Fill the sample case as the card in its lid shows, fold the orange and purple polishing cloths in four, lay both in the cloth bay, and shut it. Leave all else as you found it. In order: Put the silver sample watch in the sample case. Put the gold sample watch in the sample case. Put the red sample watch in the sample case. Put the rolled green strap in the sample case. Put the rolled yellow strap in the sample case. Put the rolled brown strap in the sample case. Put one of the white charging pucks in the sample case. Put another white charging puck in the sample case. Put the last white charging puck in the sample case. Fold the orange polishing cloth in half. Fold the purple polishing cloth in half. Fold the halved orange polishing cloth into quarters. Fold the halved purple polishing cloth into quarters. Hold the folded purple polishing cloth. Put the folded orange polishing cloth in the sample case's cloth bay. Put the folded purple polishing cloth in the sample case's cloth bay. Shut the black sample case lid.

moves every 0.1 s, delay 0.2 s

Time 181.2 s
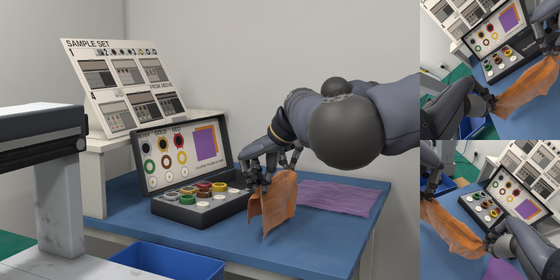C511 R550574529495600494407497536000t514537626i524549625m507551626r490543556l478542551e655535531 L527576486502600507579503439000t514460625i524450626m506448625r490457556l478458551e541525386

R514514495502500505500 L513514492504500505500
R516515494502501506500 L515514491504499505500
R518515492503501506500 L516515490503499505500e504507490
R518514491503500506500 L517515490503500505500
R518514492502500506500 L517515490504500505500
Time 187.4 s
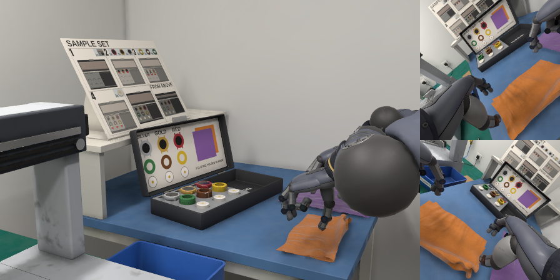C511 R570589520489599496407492537046t515517624i523578625m506579625r490540565l479539559e676549533 L547589474498599511579509440051t515485624i524419625m506419625r490460566l478461559e546535375

R495520502499500496500t501512498i500495499m500495499r500500498l500500499 L495520502498500497500i500505500m500505500
R499521501499500498500t500502500i500497500m500497500r499500500l500500501 L499520500t500499500i500501500m500501500
R500520500499500499500t500507499i500495500m500496500r500500499l500500499 L500518500499500499500t500494499i500503499m500503499r500500499l500500499
R500513500t499496501i500500501m500500501r500500501l500500501 L501511500t500499500i500502500m500502500r500500501l500500501
Ri500501500 L500505500t500496500i500503500m500503500r500499500l500500499
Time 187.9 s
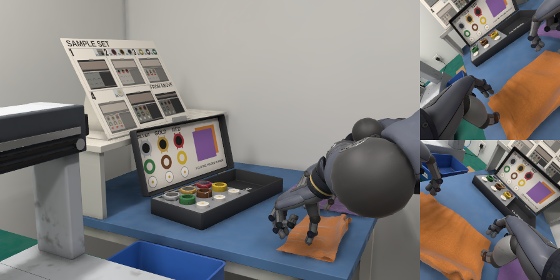C511 R567599521496600494407498537035t515523624i524573625m506574625r490540565l479539559e671551530 L545599475503600507579502439041t515480624i524424625m506424625r490460566l479461559e547537378

Lt500502501i500500501m500500501r500500501l500500501
Rt500498500 Lt500502500
hold
hold
Li500500499
